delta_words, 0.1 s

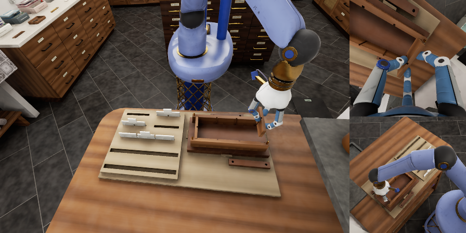R 251 472 356, -1 100 1, 99 1 -16, 27, tips 0 -9 146, 25 13 147, -24 13 147. Base. Camera 610, -7 77 63, 100 8 0

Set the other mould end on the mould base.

R right 10 down 17 near 4 tipnear 1 ccw 2 close 15t500505497i499497500m501496499 B500500500
